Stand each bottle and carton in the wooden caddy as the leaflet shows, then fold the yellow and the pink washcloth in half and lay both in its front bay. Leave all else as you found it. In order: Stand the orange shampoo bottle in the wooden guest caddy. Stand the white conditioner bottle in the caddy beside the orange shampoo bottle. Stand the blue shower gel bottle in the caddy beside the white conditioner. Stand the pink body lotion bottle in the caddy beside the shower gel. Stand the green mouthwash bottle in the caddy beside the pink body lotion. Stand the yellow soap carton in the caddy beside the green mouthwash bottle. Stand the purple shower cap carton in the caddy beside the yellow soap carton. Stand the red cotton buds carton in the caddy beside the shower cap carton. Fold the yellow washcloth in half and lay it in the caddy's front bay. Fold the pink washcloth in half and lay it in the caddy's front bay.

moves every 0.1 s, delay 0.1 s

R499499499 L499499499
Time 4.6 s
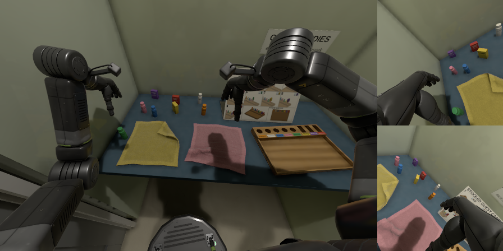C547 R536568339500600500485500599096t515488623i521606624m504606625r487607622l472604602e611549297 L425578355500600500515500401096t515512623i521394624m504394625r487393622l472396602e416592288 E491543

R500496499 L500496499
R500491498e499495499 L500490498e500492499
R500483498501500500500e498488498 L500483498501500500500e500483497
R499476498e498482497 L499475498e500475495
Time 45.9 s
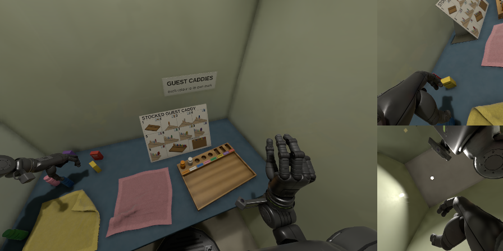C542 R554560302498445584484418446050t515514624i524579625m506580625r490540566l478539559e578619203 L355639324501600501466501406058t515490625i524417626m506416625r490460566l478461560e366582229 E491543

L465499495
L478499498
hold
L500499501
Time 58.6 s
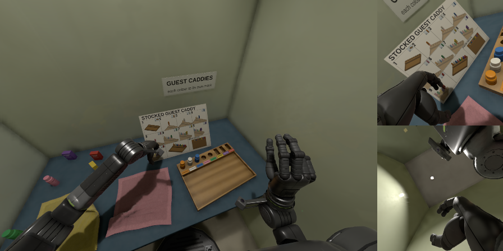C542 R554560302498445584484418446050t515514624i524579625m506580625r490540566l478539559e577619202 L451638344505600501494501400058t515490624i524416625m506417625r490460566l479461560e398612261 E491543

L438500491500489501500
L438500490499489501500
L438500490499490501500e471480472
L437500491499490500500e472478472
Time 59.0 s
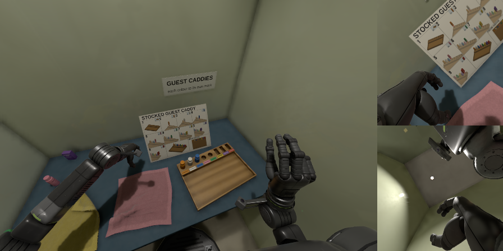C542 R554560302498445584484418446050t515514624i524579625m506580625r490540566l478539559e577619202 L428638340504600502508501400058t515490624i524416625m506417625r490460566l479461560e386607250 E491543

L438500491500490500500e475478473
L439500491500489501500e479479475
L439500491499489501500
L438500491499489501500
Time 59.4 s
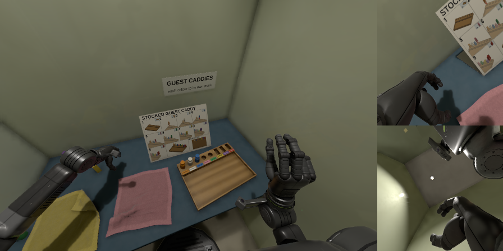C542 R554559302498445584484418446050t515514624i524579625m506580625r490540566l478539559e578619203 L401639336503600502523501403058t515490624i524416625m506417625r490460566l479461560e375597238 E491543

L438500491499489501500
L438500490500489501500
L439499491500490501500
L438499491500490501500
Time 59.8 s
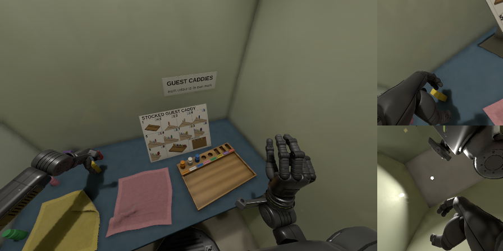C542 R554560302498445584484418446050t515514624i524579625m506580625r490540566l478539559e578619203 L381639332502600501535500406058t515490624i524416625m506417625r490460566l479461560e371591232 E491543

L438499491499489501500
L439500491499489501500
L439499491499489501500
L439499491500490501500
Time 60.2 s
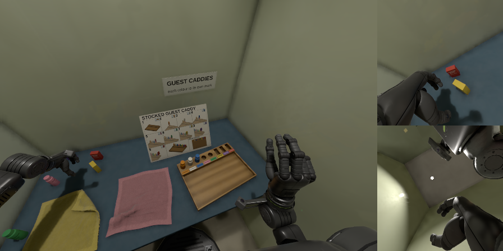C542 R554559302498445584484418446050t515514624i524579625m506580625r490540566l478539559e578619203 L357639329502600501548500412058t515490624i524416625m506417625r490460566l479461560e368585228 E491543

L440499491500490501500
L447500492500491501500
L457499494499492501500
L463499495499493501500
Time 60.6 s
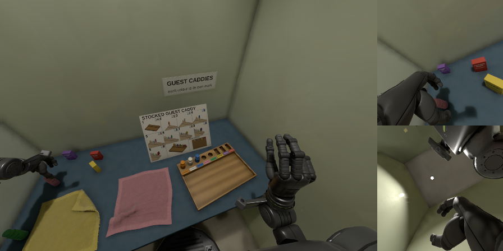C542 R554560302498445584484418446050t515514624i524579625m506580625r490540566l478539559e578619203 L335639325501600501559500419058t515490624i524416625m506417625r490460566l479461560e367583229 E491543

L466499496500494501500
L478500497500496500500
L490499500
hold
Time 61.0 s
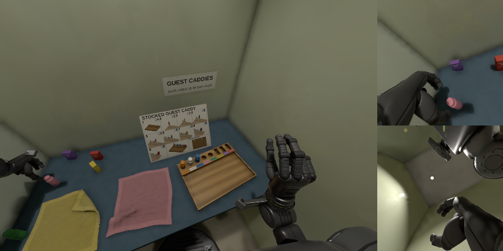C542 R554560302498445584484418446050t515514624i524579625m506580625r490540566l478539559e578619203 L321639323501600501565500424058t515490624i524416625m506417625r490460566l479461560e367583232 E491543

L501499501
hold
L501504501500500501500t500494500i500505500m500505500
L502513502
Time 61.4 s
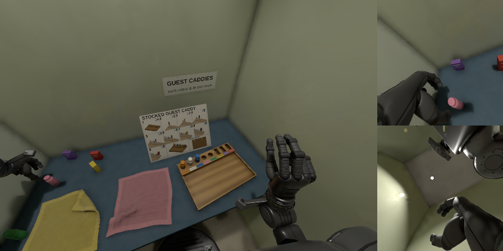C542 R554560302498445584484418446050t515514624i524579625m506580625r490540566l478539559e578619203 L321639323501600500565500424058t515490624i524417625m506417625r490460566l479461560e367584232 E491543

L503521501499500501500i500505500m500505500
L503525501499500501500t500496500i500505500m500505500
L502523501t500496500i500505500m500505500
L502522501i500505500m500505500
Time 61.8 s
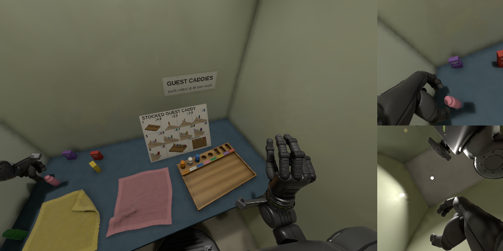C542 R554560302498445584484418446050t515514624i524579625m506580625r490540566l478539559e578619203 L322645323500600500565500424046t515484624i524423625m506423625r490460566l479461560e369586233 E491543

L501516501t499497500i500505500m500505500
Lt499496500i500505500m500505500
Li500505500m500505500
Lt500496500i500505500m500505500
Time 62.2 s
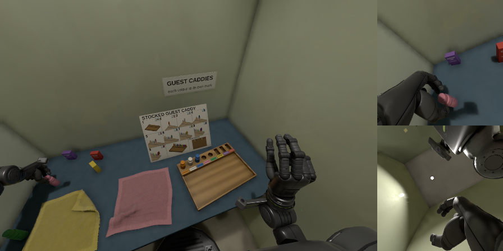C542 R554560302498445584484418446050t515514624i524579625m506580625r490540566l478539559e578619203 L322652323500600500565500424035t515480624i524429625m506430625r490460566l479461560e370590235 E491543

Lt500496500i500505500m500505500
Lt500496500i500505500m500505500
Lt500496500i500505500m500505500
Lt500496500i500505500m500505500
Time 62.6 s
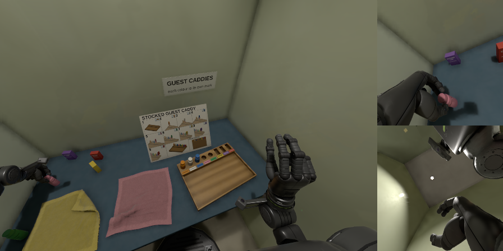C542 R554560302498445584484418446050t515514624i524579625m506580625r490540566l478539559e578619203 L322652323500600500565500424024t515475624i524436625m506436625r490460566l479461560e370590235 E491543

Lt500495500i500505500m500505500
Lt501500500i500501500m500505500
Lt500498500i500502500m500501500
Lt501493499i499503499m500502499r500500499l500500499
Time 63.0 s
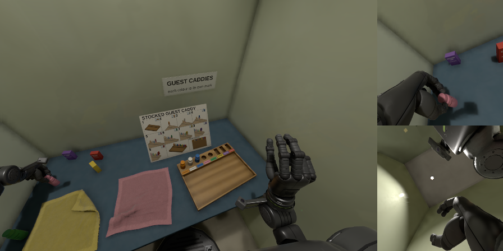C542 R554560302498445584484418446050t515514624i524579625m506580625r490540566l478539559e578619203 L322652323500600500565500424018t515474625i524439626m506442626r490460566l479461560e370590235 E491543

Lt501488497i499505498m500503498r500500497l500500497
L501497501t501488497i499506498m500504498
L501486501t501488497i499507498m500506498r500500497l501500497
L503472502i499508498r500500497l501499497
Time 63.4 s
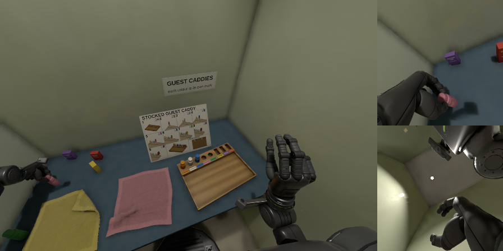C542 R554560302498445584484418446050t515514624i524579625m506580625r490540566l478539559e578619203 L322652323500600500565500424016t515471624i524440626m506441626r490460564l479461557e370589235 E491543

L514463504500502500500m500506497r500500497
L529463506500505500500t501488497r500500497l500500498
L544472509500508500500t501487497r500500497l500500498e493485488
L553480511500510500500l500500498e495489491
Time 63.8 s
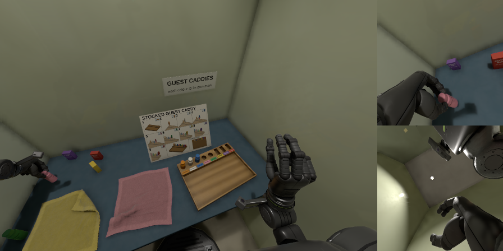C542 R554559302498445584484418446050t515514624i524579625m506580625r490540566l478539559e578619203 L329639324499600500562501422015t515472625i525440626m507442625r490460560l479460554e367583230 E491543

L558486512499511500500r500499498l500499498e497493495
L559488512499511500500
L558488513499511499500
L557487513500511499500r499499499l500499499
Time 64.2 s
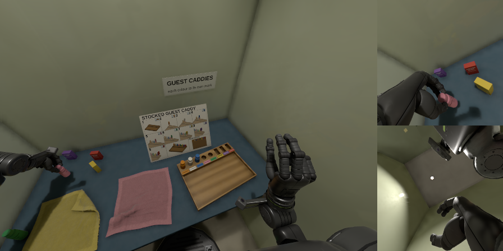C542 R554559302498445584484418446050t515514624i524579625m506580625r490540566l478539559e578619203 L347634328499600500552501415015t515471625i525440626m507442625r491460557l479460552e366581229 E491543

L558487513500511499500
L558487512500511500500
L558488512500511500500r500498499
L558488513500511500500
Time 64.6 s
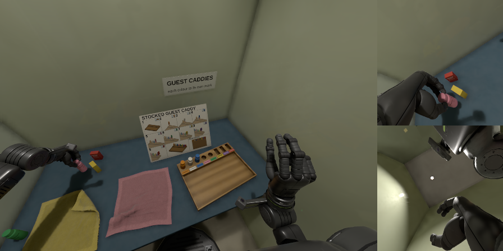C542 R554559302498445584484418446050t515514624i524579625m506580625r490540566l478539559e578619203 L368629332499600500540500408015t515471625i525440626m507442625r490459557l478459551e367584232 E491543

L558488513500510500500
L557487513500510499500
L557487512500511499500
L556488512500511499500
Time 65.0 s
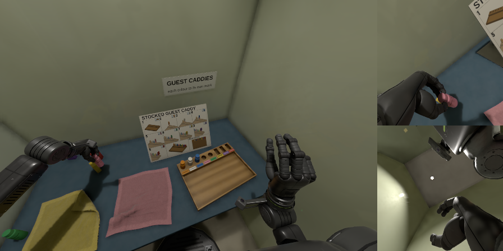C542 R554559302498445584484418446050t515514624i524579625m506580625r490540566l478539559e578619203 L390625336499600500527501404015t515471625i525440626m507442625r490457556l478459551e371590239 E491543

L548490510500509500500
L538492509500507500500
L522495505
hold
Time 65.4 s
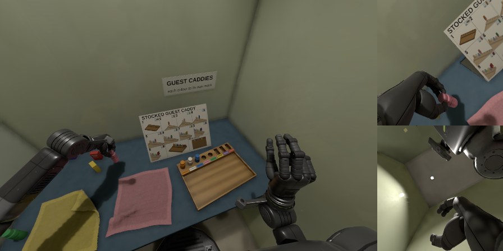C542 R554559302498445584484418446050t515514624i524579625m506580625r490540566l478539559e577619202 L408621340499600501515501401015t515471625i525440626m507442625r490457556l478459551e376595249 E491543

L501499501
L500499501
hold
B499497496
